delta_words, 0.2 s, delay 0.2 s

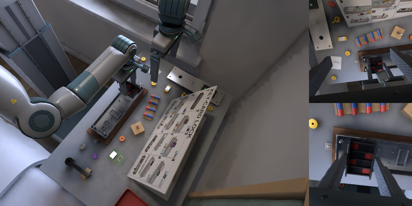R -81 756 462, 0 100 0, -54 -1 -84, 57. L 63 555 437, 0 100 0, -53 0 -85, 128. Base. Camera 852, 5 89 45, 100 -5 0

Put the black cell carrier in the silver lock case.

R right 1 down 2 away 6 ccw 1 close 9 L near 1 tipaway 0 B500500500
